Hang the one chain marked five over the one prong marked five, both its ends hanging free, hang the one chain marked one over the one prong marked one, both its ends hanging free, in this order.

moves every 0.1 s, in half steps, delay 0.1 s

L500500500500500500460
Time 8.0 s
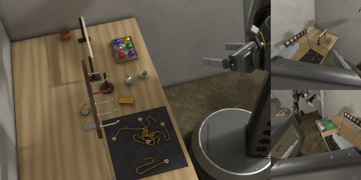C552 R555703556509542410401497488110e555721661 L553708437430545555568522570110e645724383

L498506500500500500460
L494514500500500498460
L486526502498500498460
L476542502496502498470
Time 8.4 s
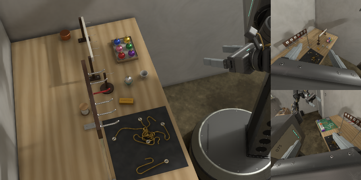C552 R555703556509542410401497488110e555721661 L552710437430545555569521569084e645725383

L468560503496502496500
L460576503496502494500
L456586505496502492500
L454592505494502492500
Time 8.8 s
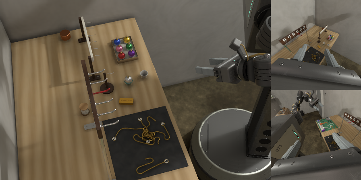C552 R555703556509542410401497488110e555721661 L543726438433550555571521567061e641727382

L454596505494502492500
L456596507494502492500
L460598511494504492500e460502489
L466598515492504490500e452504489
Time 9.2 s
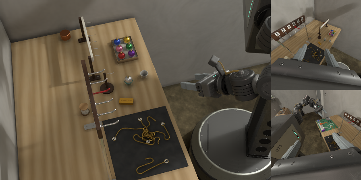C552 R555703556509542410401497488110e555721661 L534747439438556555574519565061e634727380

L472600520492504490500
L478602526490504488500
L484602530490504488500
L489600532490504486500
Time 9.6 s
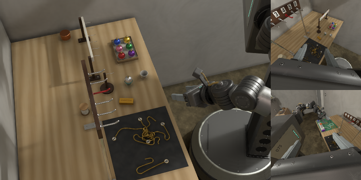C552 R555703556509542410401497488110e555721661 L529769445445564553578517560061e622726378

L491602534490504486500
L491602534490504486500
L489602532490506486500
L489602532490506488500
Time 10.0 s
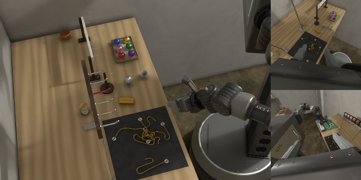C552 R555703556509542410401497488110e555721661 L526791452454573550582513556061e604725377

L491602534490504488500
L493600534490504486500
L491598534490506486500
L491600532490506488500e399524534
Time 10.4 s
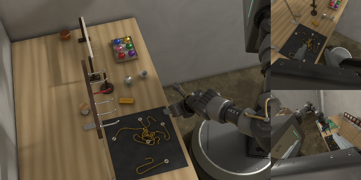C552 R555703556509542410401497488110e555721661 L524813459463581546585509552061e582729381

L491602532490504488500e399530544
L489598532490504488500
L493598532490506486500
L493594532490506488500
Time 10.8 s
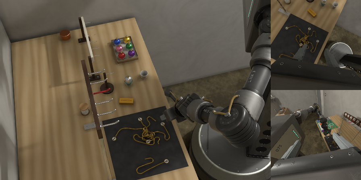C552 R555703556509542410401497488110e555721661 L522834466473587541588504548061e562736391

L492582528492504488500
L494568522494502490500
L496548514494502494500
L498532510496502496500
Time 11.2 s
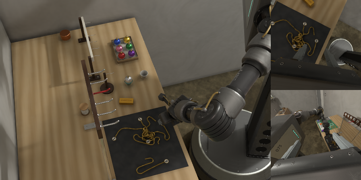C552 R555703556509542410401497488110e555721661 L521850471481591537589500546061e551745401

L500516506
hold
hold
L500500500500500500460
L498506500
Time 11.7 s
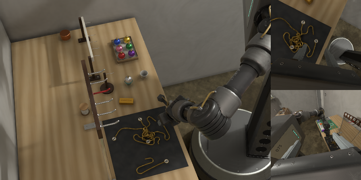C552 R555703556509542410401497488110e555721661 L521852472482591536589500545061e550746402

L498514502500502500500
L498526506
L498536508500502500500e486520520
L498544510500504500500e484524524
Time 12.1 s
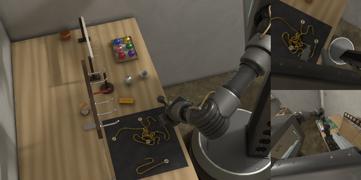C552 R555703556509542410401497488110e555721661 L520856473482591537590500544023e548749405

L498548508
L498546506500502500500
L500540506
L500534502
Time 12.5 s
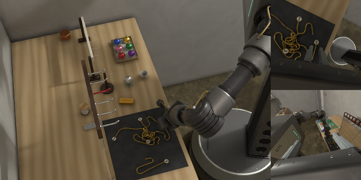C552 R555703556509542410401497488110e555721661 L520866475483591537591499543021e546756410

L500528500
L500520500
L500514502
L500516502
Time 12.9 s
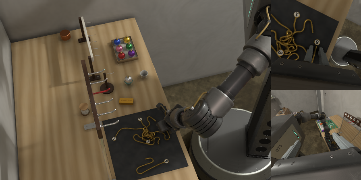C552 R555703556509542410401497488110e555721661 L520870475483591537590500543021e546758411

L500518500500502500500
hold
hold
hold
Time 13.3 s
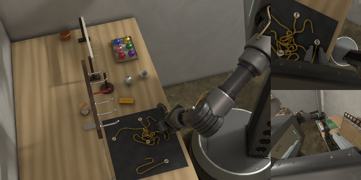C552 R556703556509542410401497488110e555721661 L520870475482591538591500542021e546758411

hold
L500510500498500498480
L500504502
L500502502
hold
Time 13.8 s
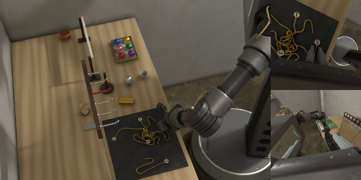C552 R555703556509542410401497488110e555721661 L519870475483591537591500542004e546758411

hold
L502502502
hold
hold
hold
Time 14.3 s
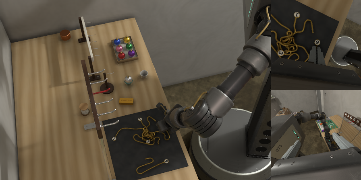C552 R555703556509542410401497488110e555721661 L519870475483591537591500542004e546758411

L502500502
L502496502
L500486502500498500500
L498476500502496502500
L498468498502492502500
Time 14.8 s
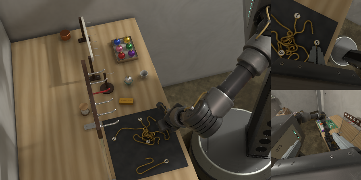C552 R555703556509542410401497488110e555721661 L519868475482591537590500543004e547757410

L496460496502488502500
L494450498502484502500
L492442498502480504500
L490434498504476504500e512464474
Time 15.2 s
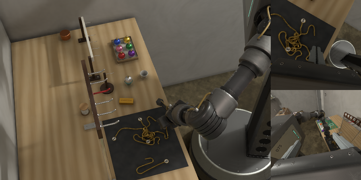C552 R555703556509542410401497488110e555721661 L518857474476590536584501554004e549752405

L490428496504472504500
L490426496504470506500
L490426496504468506500
L490426494504468506500
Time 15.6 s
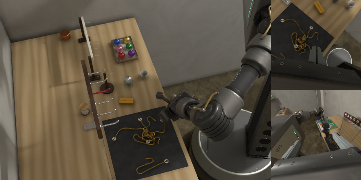C552 R555703556509542410401497488110e555721661 L516842473465588532570502571004e553744399

L488424494504470506500
L488426494504470506500
L488426494504468506500e496462496
L490426496504468504500
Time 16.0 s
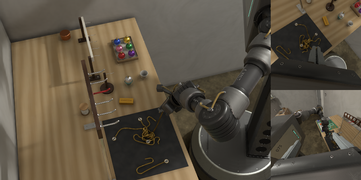C552 R555703556509542410401497488110e555721661 L514825472454585526552502586004e555737396

L490426496504468504500
L486428496502470506500
L484426496502470508500
L478428496502472510500
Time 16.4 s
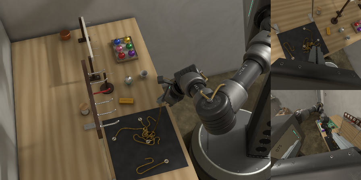C552 R555703556509542410401497488110e555721661 L511809471445582517531501595004e550728399

L472430498502474512500
L466432501502476514500e443432555
L460432503500478516500
L454434505500482518500
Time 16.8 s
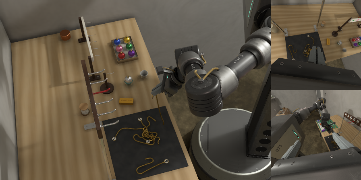C552 R555703556509542410401497488110e555721661 L504794471435575508514501599004e540715409

L448434509500482522500e451426579
L446436509498484524500e453418589
L444436509498486524500e464412595
L442436509498486524500e474414594
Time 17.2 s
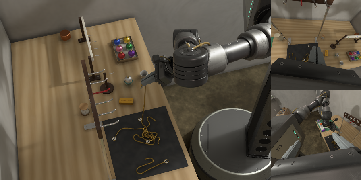C552 R555703556509542410401497488110e555721661 L493780473423563501502502600004e531699425

L442434509498484524500e478418600
L446436507498486522500e488428600
L450440507500486522500e491442590
L454448507500488520500e497454580
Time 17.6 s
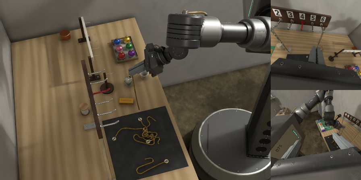C552 R555703556509542410401497488110e555721661 L482766475413549492492501600004e528684444

L460454505500490518500e501458574
L468462503500492514500
L476470502500494510500
L484480502500496508500
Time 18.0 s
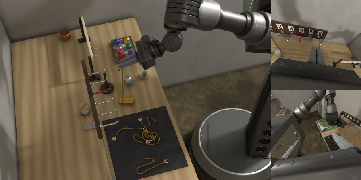C552 R555703556509542410401497488110e555721661 L474758476409540487486500599004e529677455

L490488500498496506500
L494494500
hold
hold
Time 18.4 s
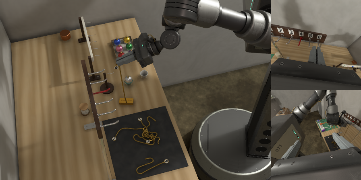C552 R555703556509542410401497488110e555721661 L473756476408537485484500599004e528677458

hold
hold
hold
hold
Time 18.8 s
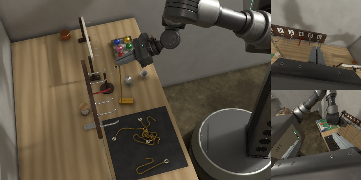C552 R555703556509542410401497488110e555721661 L473756476408537485484500599004e528677458

hold
hold
hold
hold
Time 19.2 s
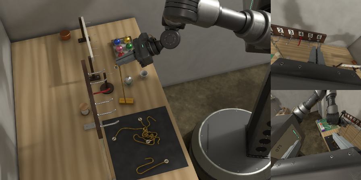C552 R555703556509542410401497488110e555721661 L473756476408537485484500599004e528677458

hold
hold
hold
hold
